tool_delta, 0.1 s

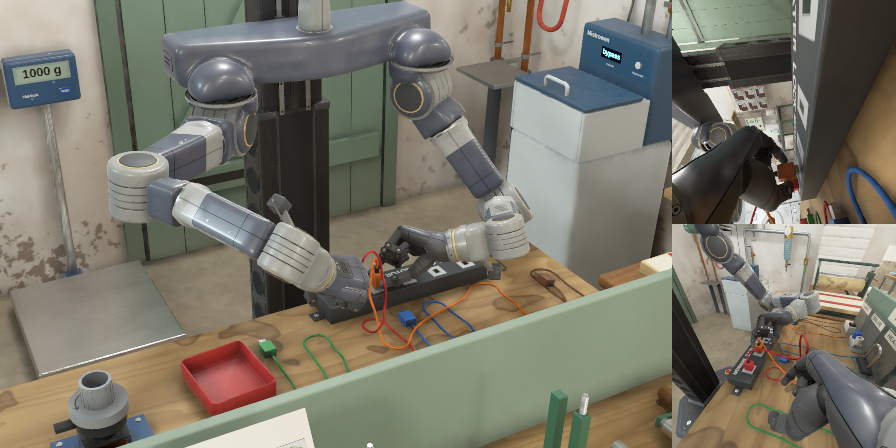R -11 774 1192, -21 86 47, 91 0 41, 25, tips 15 19 124, 15 74 126, 7 43 74, -10 40 66, -22 39 59. L 80 844 1360, -78 51 -36, 50 16 -85, 12, tips 10 -30 123, 15 -70 125, 7 -44 64, -10 -43 56, -22 -42 52. Base. Camera 900, 0 48 88, 100 0 0

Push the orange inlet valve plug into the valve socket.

R500500500500500500501t500499500i500500500m500500500r500500500l501500500 L493497497501500504502t504503501i500502500m500502507r500502505l501502504 B500500500
